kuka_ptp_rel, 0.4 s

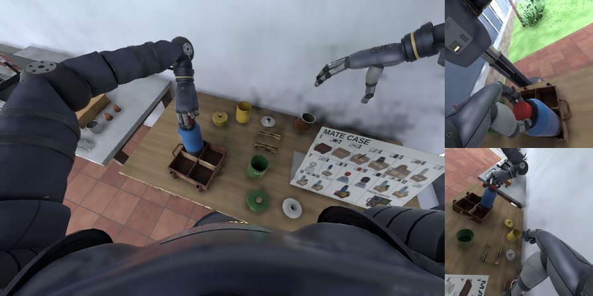R joints 105 87 -90 104 114 -73 -32, 455 -390 402, 0 0 -100, 65 76 0, 96, tips 15 -20 119, 22 113 120, 4 114 121, -12 115 117, -28 109 99. L joints 90 16 -100 65 122 -107 -132, 503 97 264, -1 0 -100, 100 -5 -1, 36, tips 21 -20 124, 24 -72 125, 5 -70 125, -10 -43 56, -22 -42 51. Torso joints 745. Base. Head -5 60. Camera 117 -6 703, 50 -4 -87, -9 -100 0

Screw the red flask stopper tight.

R: PTP_REL {A1 -0.02, A2 -0.01, A3 -0.02, A4 -0.08, A5 0.03, A6 0.01, A7 -0.08}
L: PTP_REL {A1 -0.01, A2 -0.08, A3 -0.01, A4 -0.10, A5 0.00, A6 -0.02, A7 -0.02}
L: GRIP(53.4)
L: SET_thumb({thumb_x -1.7, thumb_y 10.1, thumb_z 0.1})
L: SET_index({index_x 0.1, index_y -11.2, index_z 0.0})
L: SET_middle({middle_x -0.1, middle_y -11.1, middle_z 0.1})
L: SET_ring({ring_x 0.2, ring_y 1.3, ring_z 2.0})
L: SET_little({little_x -0.4, little_y 1.0, little_z 1.1})
